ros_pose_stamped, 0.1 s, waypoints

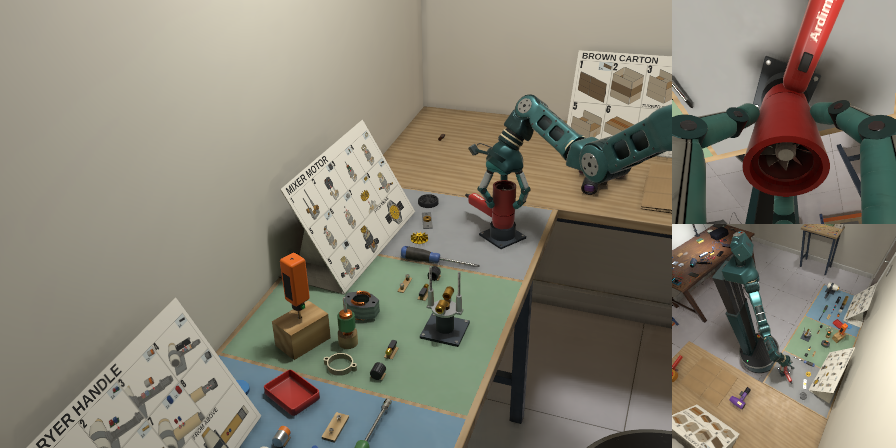R 451 -374 115, -1 0 -100, -85 -52 1, 55, tips 0 -35 152, 32 18 152, -31 18 152. Base. Camera 427 1411 1134, 22 -83 -52, -97 -21 -8
pose: {position: {x: 0.4511, y: -0.3735, z: 0.1148}, orientation: {x: 0.872, y: -0.489, z: -0.003, w: 0.002}}
gripper: {position: 0.0551}
thumb: {thumb_x: 0.0000, thumb_y: -0.0347, thumb_z: 0.1522}
index: {index_x: 0.0315, index_y: 0.0182, index_z: 0.1525}
middle: {middle_x: -0.0315, middle_y: 0.0182, middle_z: 0.1521}
base: {forward: 0.0000, left: 0.0000, turn_left: 0.000}

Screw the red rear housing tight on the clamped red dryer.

pose: {position: {x: 0.4513, y: -0.3731, z: 0.1142}, orientation: {x: 0.690, y: -0.724, z: -0.001, w: 0.003}}
gripper: {position: 0.0392}
thumb: {thumb_x: 0.0000, thumb_y: -0.0264, thumb_z: 0.1497}
index: {index_x: 0.0182, index_y: 0.0106, index_z: 0.1478}
middle: {middle_x: -0.0205, middle_y: 0.0122, middle_z: 0.1491}
base: {forward: -0.0009, left: 0.0000, turn_left: 0.000}
